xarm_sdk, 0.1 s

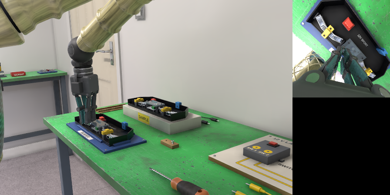R 464 86 61, 1 0 -100, 50 -86 1, 8. Camera 107 -867 350, 52 83 -22, 84 -54 -4
arm.set_servo_cartesian([463.7, 85.8, 60.8, 179.7, -0.3, 30.3])
arm.set_gripper_position(59)

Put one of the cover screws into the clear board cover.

arm.set_servo_cartesian([461.6, 91.4, 58.7, 179.7, -0.3, 15.8])
arm.set_gripper_position(0)
